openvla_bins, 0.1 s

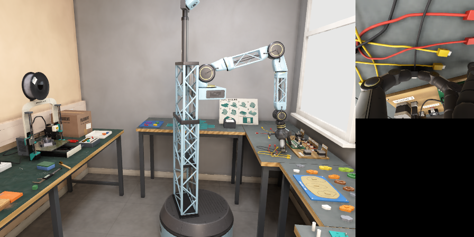R 802 243 1828, 20 97 16, 49 -24 84, 13, tips 0 -19 158, 30 124 157, 0 17 161, -30 123 159. Base. Camera 635, 0 -98 -21

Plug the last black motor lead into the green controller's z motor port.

128 128 128 128 128 128 0 128 130 127 128 126 130 128 124 126 128 126 129 128 128 128
